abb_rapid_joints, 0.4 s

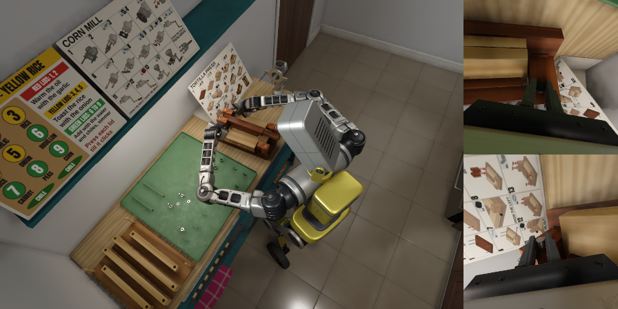R joints 84 18 -88 72 -124 52 -49, 658 -15 113, 65 27 -71, -64 -29 -71, 19. L joints 70 38 -68 84 -100 52 150, 607 100 111, 47 -55 -69, 87 42 26, 18. Torso joints 398. Base. Camera -166 470 1279, 44 -23 -87, -59 -80 -9
T_ROB_R: MoveAbsJ [83.7,17.6,-87.8,72.0,-124.1,51.6,-49.3], vmax, fine, tool0;
T_ROB_R: g_MoveTo 18.7;
T_ROB_L: MoveAbsJ [69.9,38.0,-67.9,84.1,-100.1,51.5,149.8], vmax, fine, tool0;
T_ROB_L: g_MoveTo 18.5;
Set_torso [398.2];
Set_base [0.0,0.0,0.0];

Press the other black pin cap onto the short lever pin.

T_ROB_R: MoveAbsJ [83.6,17.9,-87.5,72.2,-122.7,50.6,-50.7], vmax, fine, tool0;
T_ROB_R: g_MoveTo 0.0;
T_ROB_L: MoveAbsJ [69.4,38.6,-67.6,84.9,-99.8,50.9,149.6], vmax, fine, tool0;
T_ROB_L: g_MoveTo 0.4;
